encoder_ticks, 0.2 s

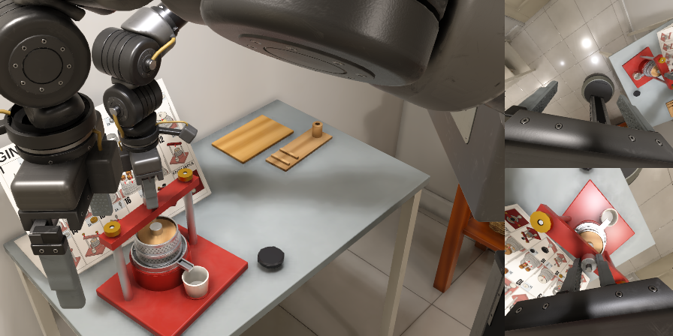R joints 85 12 -107 69 -71 2 128, 591 -141 220, 0 0 -100, -34 94 0, 27. L joints 131 29 -127 95 -73 33 150, 547 283 518, 0 0 -100, 0 -100 0, 110. Torso joints 937. Base. Camera 375 672 909, 2 -79 -61, -100 -1 -2
3015,2183,825,2834,1242,2069,3508,27,3533,2376,607,3128,1222,2428,3752,110,937,0,0,2048

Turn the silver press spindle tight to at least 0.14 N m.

2992,2188,878,2821,1205,2035,3738,18,3534,2377,607,3128,1221,2428,3752,110,937,0,0,2048
